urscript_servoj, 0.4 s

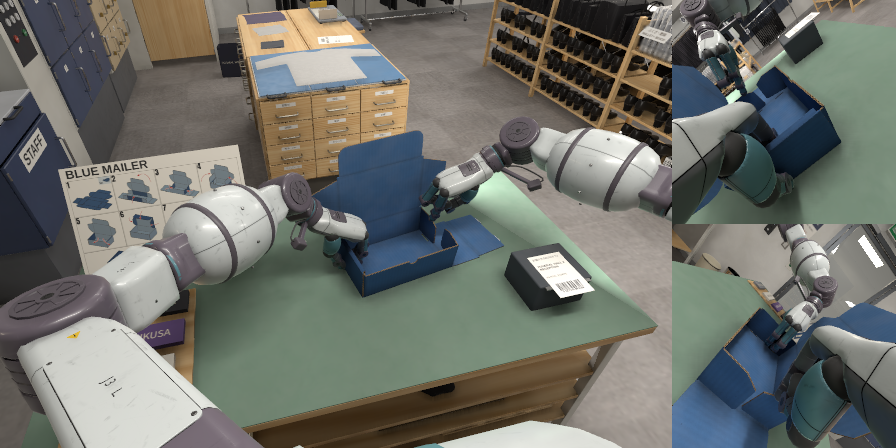R joints 83 39 -64 72 118 -62 -89, 818 -127 905, 22 33 -92, -16 94 30, 0, tips 29 54 100, 26 59 153, 8 54 93. L joints 92 40 -86 82 106 -49 -58, 768 100 846, 8 -4 -100, -9 100 -5, 3, tips 20 -44 152, 29 -69 153, 6 -67 153. Torso joints 482. Base. Camera 89 253 1535, 76 -14 -64, -21 -98 -3
servoj([1.4405, 0.6738, -1.1096, 1.2521, 2.0592, -1.0853, -1.5573]) # right
rq_move(255) # right
set_thumb([0.029, 0.054, 0.100]) # right
set_index([0.026, 0.059, 0.153]) # right
set_middle([0.008, 0.054, 0.093]) # right
servoj([1.6126, 0.7028, -1.5012, 1.4341, 1.8561, -0.8620, -1.0062]) # left
rq_move(248) # left
set_thumb([0.020, -0.044, 0.152]) # left
set_index([0.029, -0.069, 0.153]) # left
set_middle([0.006, -0.067, 0.153]) # left
set_torso([0.482])
set_base([0.000, 0.000, 0.0000])

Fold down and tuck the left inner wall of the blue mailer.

servoj([1.4270, 0.6737, -1.1111, 1.2501, 2.0517, -1.0784, -1.5646]) # right
set_thumb([0.029, 0.055, 0.100]) # right
set_index([0.025, 0.060, 0.153]) # right
servoj([1.6070, 0.6950, -1.5014, 1.4192, 1.8617, -0.8658, -1.0150]) # left
rq_move(255) # left
set_thumb([0.025, -0.068, 0.143]) # left
set_index([0.029, -0.055, 0.147]) # left
set_middle([0.006, -0.059, 0.150]) # left
set_torso([0.481])
set_base([0.000, 0.000, 0.0002])
